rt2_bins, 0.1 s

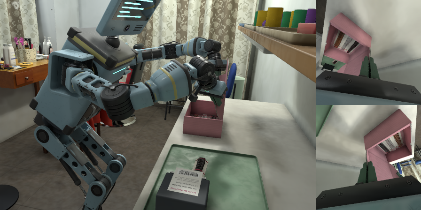R 663 -178 172, 33 58 -74, -87 49 -1, 2. L 663 175 175, 27 -47 -84, 87 49 1, 2. Base. Camera 652 -1235 484, -21 93 -31, 97 23 4

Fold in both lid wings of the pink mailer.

0 126 130 128 128 128 116 248 125 126 128 128 126 141 248 128 128 128
